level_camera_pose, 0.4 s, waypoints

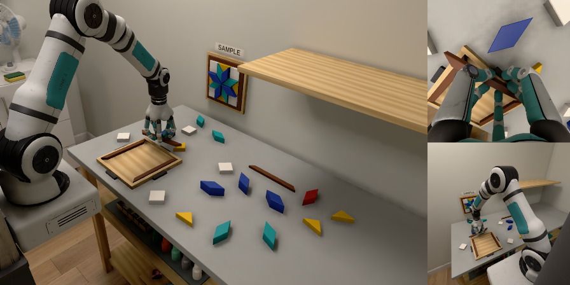R -187 662 1110, 0 100 0, 63 0 -78, 34, tips 0 -25 146, 21 -7 145, 16 19 146, -15 20 146, -26 -8 147. Base. Camera 722, 2 52 85, 100 -4 0
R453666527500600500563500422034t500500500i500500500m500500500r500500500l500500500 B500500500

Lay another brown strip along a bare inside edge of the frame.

R453669520500600500549500413019t500501500m497500499r502498499l504500499
